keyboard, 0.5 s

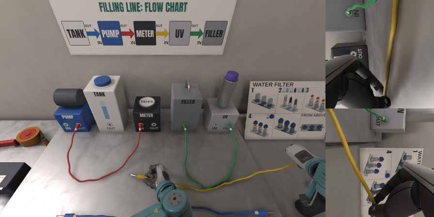R 506 497 285, 69 68 23, -27 -5 96, 0, tips 14 37 125, 16 56 127, 7 44 66. L -62 587 261, -71 67 21, -24 6 -97, 0, tips 14 -37 124, 16 -57 126, 6 -44 73. Base. Head 0 41. Camera 599, 0 66 75, 100 0 0

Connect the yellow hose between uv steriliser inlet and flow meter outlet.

R> a22 f2 w11 k1 q5 L> r13 w13 k1 e5 thumb 0 -2 0 index 0 1 0 middle 0 0 -4
